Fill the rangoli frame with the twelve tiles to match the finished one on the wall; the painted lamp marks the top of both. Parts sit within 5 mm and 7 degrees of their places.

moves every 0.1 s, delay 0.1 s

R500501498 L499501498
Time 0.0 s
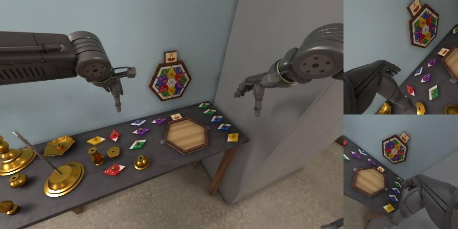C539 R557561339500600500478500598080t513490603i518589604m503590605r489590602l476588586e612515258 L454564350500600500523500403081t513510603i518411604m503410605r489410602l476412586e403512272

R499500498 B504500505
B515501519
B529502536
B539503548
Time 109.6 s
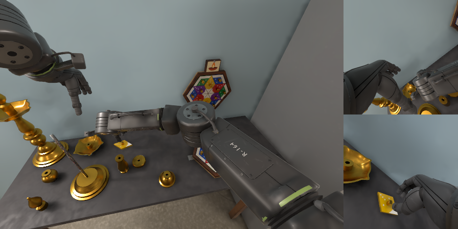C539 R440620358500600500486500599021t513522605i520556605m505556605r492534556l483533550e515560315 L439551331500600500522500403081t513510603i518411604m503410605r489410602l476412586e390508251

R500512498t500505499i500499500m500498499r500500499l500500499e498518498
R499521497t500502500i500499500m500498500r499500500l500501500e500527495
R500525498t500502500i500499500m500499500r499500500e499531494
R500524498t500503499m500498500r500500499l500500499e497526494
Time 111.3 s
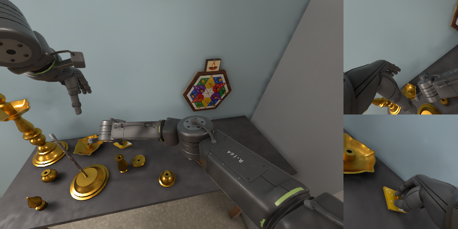C539 R440628358500600500486500599006t513531604i520550605m505548605r492534552l483533547e515570313 L439550331500600500522500403081t513510603i518411604m503410605r489410602l476412586e390508251

R535464492500484500500
R553471489500476500500e577483524
R568483485500470499500e593486519
R579492483500465499500e602488510
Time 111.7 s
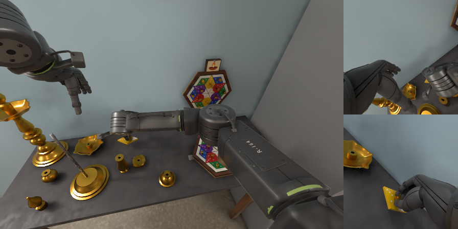C539 R451618355499600501469499595006t513531604i520550605m505548605r492534551l482533546e530565319 L439551331500600500522500403081t513510603i518411604m503410605r489410602l476412586e390508251

R585497481499463499500e607491498
R588500481499461499500e607491486
R588500480499461499500e600490476
R588500481499460499500t501504499l500501500e593488467
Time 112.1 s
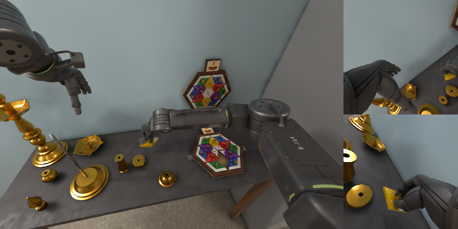C539 R478617350500600501434499575005t513531604i520550605m505548605r492534551l482533546e563561321 L438550331500600500522500403081t513510603i518411604m503410605r489410602l476412586e390508251

R588500480499461500500e584488460
R587500481499461500500e574489456
R587500481500461500500
R587500482500461500500
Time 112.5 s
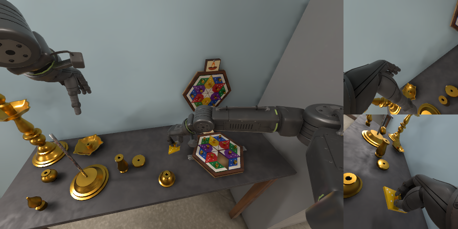C539 R506617344500600501408500540006t513530604i520550605m505548605r492535551l482534546e591557309 L438550331500600500522500403081t513510603i518411604m503410605r489410602l476412586e389508251

R587499482500461500500
R587499482499460500500
R582501482499462500500
R573503484499466501500
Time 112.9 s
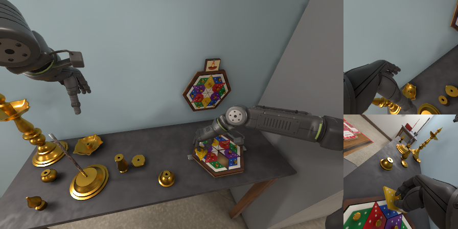C539 R534617339501600501400501498006t513530604i520550605m505548605r492535551l482534546e608557293 L438550331500600500522500403081t513510603i518411604m503410605r489410602l476412586e389508251

R558509487499473501500
R542516490499480500500
R526520493499488499500
R513518496
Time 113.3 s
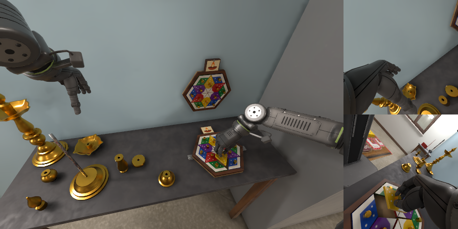C539 R552620335499600501405499469006t513530604i520550605m505548605r492535551l482534546e614557285 L438550331500600500522500403081t513510603i518411604m503410605r489410602l476412586e389508251

R505513498
hold
hold
hold
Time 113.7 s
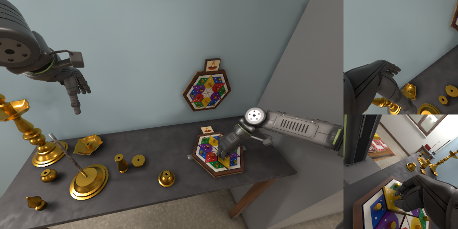C539 R554625334500600500406500466006t513530604i520550605m505548605r492535551l482534546e614558285 L438550331500600500522500403081t513510603i518411604m503410605r489410602l476412586e389508251

hold
hold
hold
hold
R498499499
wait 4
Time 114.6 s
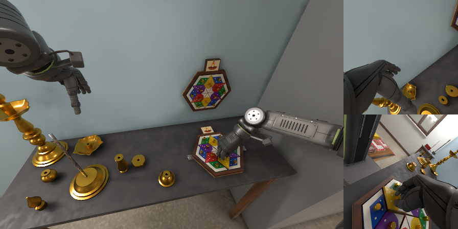C539 R554625334500600500406500466006t513530604i520550605m505548605r492535551l482534546e613558285 L438550331500600500522500403081t513510603i518411604m503410605r489410602l476412586e389508251

R499500499501499500500
R499502501
R499504501e495500508
R499506500500499500500
R500506498
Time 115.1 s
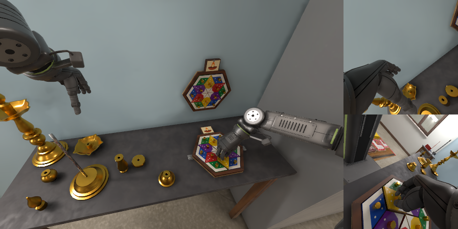C539 R554626335500600500406500465006t513530604i520550605m505548605r492535551l482534546e613559286 L438550331500600500522500403081t513510603i518411604m503410605r489410602l476412586e389508251

R500506497500499500500
R500505497500499500500t500503499i500498499m500498499
Rt500501500i500499500m500499500
R499502498t500499500i500501500m500501500
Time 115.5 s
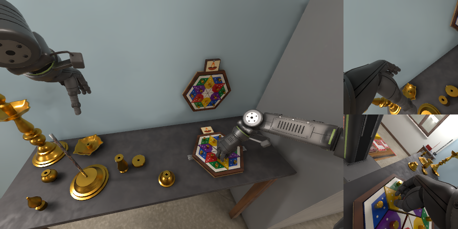C539 R554628335500600500407500464006t513530604i521549605m505548605r492535551l482534546e613559286 L438551331500600500522500403081t513510603i518411604m503410605r489410602l476412586e389508251

Rt500498500i500502500m500502500
Rt500498500i500503500m500503500
Rt500497500i500503500m500503500
Rt500494500i500506500m500507500r500500502l500500501
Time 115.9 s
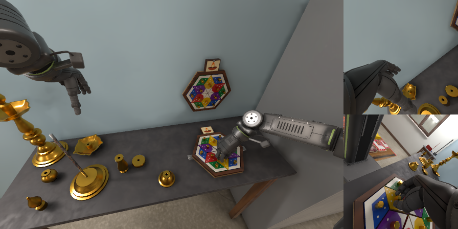C539 R554628335500600500407500464010t513528605i521552605m505550606r492535551l482534546e613559286 L438551331500600500522500403081t513510603i518411604m503410605r489410602l476412586e389508251

Ri500504500r500499502l500499502
Rr500499503
Ri499501500l500499502
R500495499
R501487499500501500500r500500501l500500501
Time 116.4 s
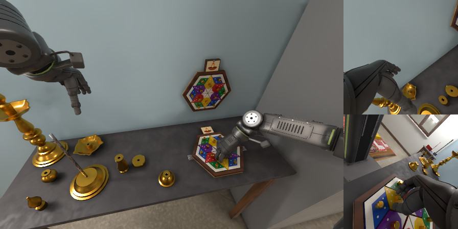C539 R554628335500600500407500464021t513523604i520556605m505557605r492533554l482533548e613559286 L438551331500600500522500403081t513510603i518411604m503410605r489410602l476412586e389508251

R506473498500506500500r500500501l500500501
R516456496500515499500
R531446494500526499500t500495500i500505500m500505500
R547445492500539500500t500489500i500510500m500510500
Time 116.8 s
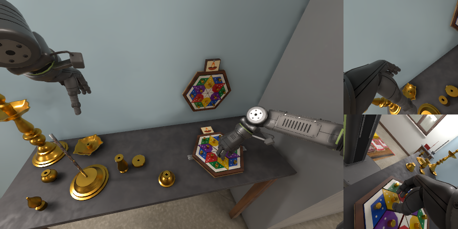C539 R556622334500600500405500469022t513522604i520557605m505557605r492533555l482532550e615557283 L438551331500600500522500403081t513510603i518411604m503410605r489410602l476412586e389508251

R560456489499549500500t500489500i500510500m500510500
R568473488499556501500e521493425
R570487488500558500500e514496430
R565495489500555500500
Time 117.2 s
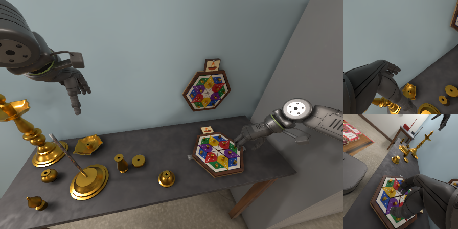C539 R573606332500600500401500517042t513512605i520567605m505567606r492533555l482532550e623553261 L438550331500600500522500403081t513510603i518411604m503410605r489410602l476412586e389508251

R555498491500546500500
R541499493500534500500
R526500495500522500500
R513500497
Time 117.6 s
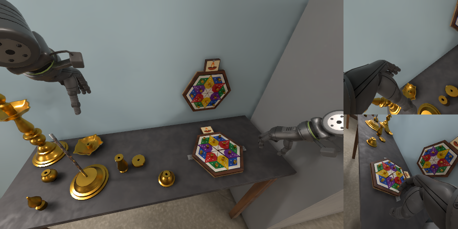C539 R592605329500600500425500566044t513511604i520568605m505568606r492533555l482532550e624551243 L438550331500600500522500403081t513510603i518411604m503410605r489410602l476412586e389508252

R505500498500505499500
hold
hold
hold
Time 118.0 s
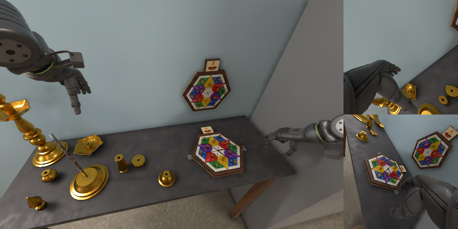C539 R596605329500600500432500574044t513511604i520568605m505568606r492533555l482532550e624550240 L438550332500600500522500403081t513510603i518411604m503410605r489410602l476412586e389508251

hold
hold
hold
hold
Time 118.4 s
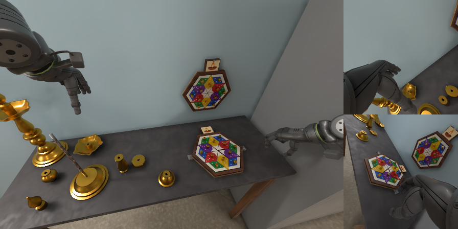C539 R596605329500600500432500574044t513511604i520568605m505568606r492533555l482532550e624550240 L438550331500600500522500403081t513510603i518411604m503410605r489410602l476412586e389508251

hold
hold
hold
hold
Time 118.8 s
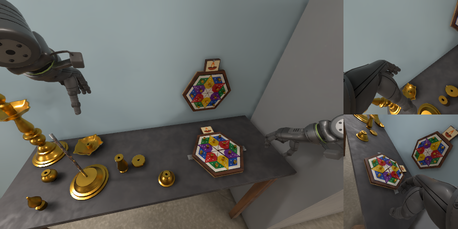C539 R596605329500600500432500573044t513511604i520568605m505568606r492533555l482532550e624550240 L438550331500600500522500403081t513510603i518411604m503410605r489410602l476412586e389508251

done
